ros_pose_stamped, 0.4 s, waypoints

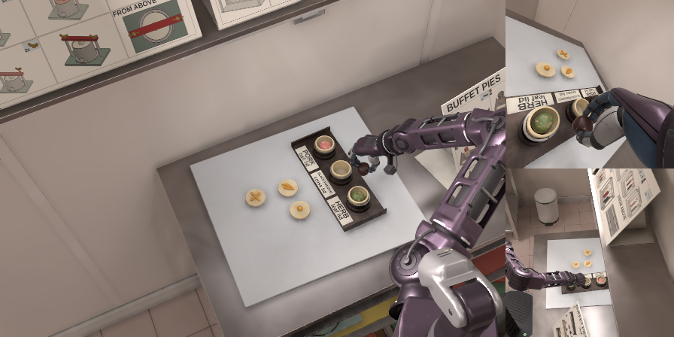R 163 -558 105, -1 0 -100, 90 -43 -1, 26, tips 12 20 104, 20 58 105, 5 58 105, -9 34 52, -18 34 47. Base. Camera 239 305 1374, 14 -55 -83, -99 -12 -9
pose: {position: {x: 0.1626, y: -0.5585, z: 0.1053}, orientation: {x: -0.846, y: -0.533, z: 0.002, w: 0.002}}
gripper: {position: 0.0255}
thumb: {thumb_x: 0.0124, thumb_y: 0.0199, thumb_z: 0.1045}
index: {index_x: 0.0203, index_y: 0.0580, index_z: 0.1049}
middle: {middle_x: 0.0052, middle_y: 0.0581, middle_z: 0.1052}
ring: {ring_x: -0.0087, ring_y: 0.0343, ring_z: 0.0522}
little: {little_x: -0.0180, little_y: 0.0337, little_z: 0.0471}
base: {forward: 0.0000, left: 0.0000, turn_left: 0.000}

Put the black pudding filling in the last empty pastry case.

pose: {position: {x: 0.2177, y: -0.5822, z: 0.0962}, orientation: {x: -0.813, y: -0.583, z: 0.002, w: 0.001}}
gripper: {position: 0.0104}
thumb: {thumb_x: 0.0125, thumb_y: 0.0246, thumb_z: 0.1037}
index: {index_x: 0.0201, index_y: 0.0561, index_z: 0.1045}
middle: {middle_x: 0.0051, middle_y: 0.0554, middle_z: 0.1044}
ring: {ring_x: -0.0089, ring_y: 0.0345, ring_z: 0.0521}
little: {little_x: -0.0177, little_y: 0.0337, little_z: 0.0471}
